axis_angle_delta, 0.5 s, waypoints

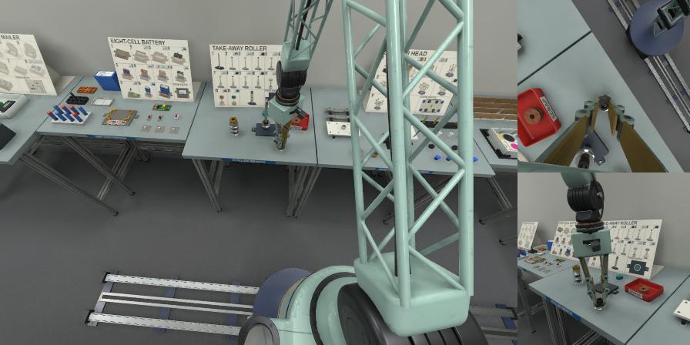R 696 158 50, 1 0 -100, -74 67 0, 23. Camera 49 215 788, 53 4 -85, 8 -100 0

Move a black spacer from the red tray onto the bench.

position: -0.1 0.0 -0.6; rotation: 0.41 0.75 0.53 0.6; gripper: 1.3
